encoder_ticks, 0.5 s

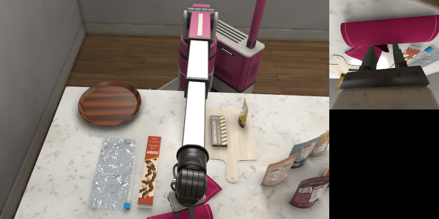R joints -42 102 328 339 -5 -109 152, 805 769 65, -5 -15 -99, 93 -36 1, 41. Camera 1140 1069 986, -44 -51 -74, -75 66 -1
1567,3203,328,339,1996,803,3780,41

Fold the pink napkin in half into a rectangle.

1556,3217,323,334,1960,801,3668,41
